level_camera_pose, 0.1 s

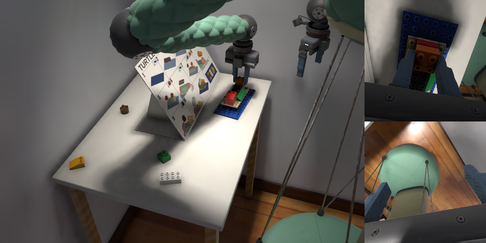R 406 696 1093, 0 100 0, 70 0 71, 110. L 179 775 1145, 0 100 0, 89 0 -46, 30. Base. Camera 1548, -3 65 76, 100 5 0
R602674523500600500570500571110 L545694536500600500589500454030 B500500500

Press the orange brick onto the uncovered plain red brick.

L544695536500600500589500454000
